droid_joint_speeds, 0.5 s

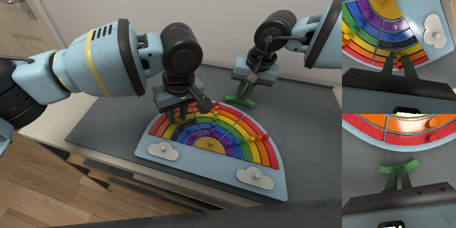R joints 134 46 -113 97 -81 77 70, 540 -271 45, 1 0 -100, 38 92 1, 11. L joints 114 6 -83 92 86 -96 -77, 457 -46 59, 0 -1 -100, -31 95 -1, 24. Torso joints 386. Base. Head -5 53. Camera 196 -6 421, 60 -5 -80, -9 -100 0

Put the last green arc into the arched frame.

[0.11, -0.17, 0.10, 0.24, 0.10, 0.07, -0.27, 1.00, 0.14, 0.28, 0.10, 0.05, 0.15, -0.11, -0.21, 0.78, 0.000, 0.000, 0.000, 0.000, 0.00, 0.00]
